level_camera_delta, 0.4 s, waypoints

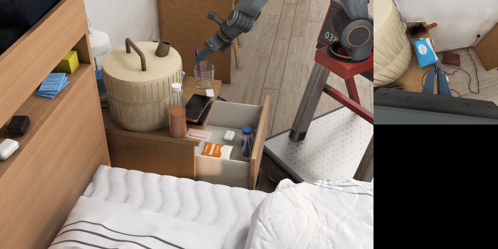R 21 967 1657, -52 76 38, 59 0 81, 9. Camera 1638, -2 62 79, 100 3 0

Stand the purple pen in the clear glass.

R500511500499500499491
